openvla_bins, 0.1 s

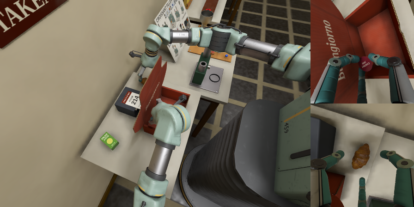R -45 -165 813, -18 48 86, 59 -65 48, 97, tips 0 -57 147, 49 28 147, -49 28 147. L 19 36 638, -12 -5 99, 95 30 13, 28, tips 0 25 146, 13 -8 143, -22 -14 146. Base. Camera 1503, -2 -50 -86

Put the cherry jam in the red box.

128 128 128 128 128 128 176 128 128 128 128 128 128 128 128 128 130 126 140 128 128 128 25 128 128 128 128 128 128 128 128 128 128 128 128
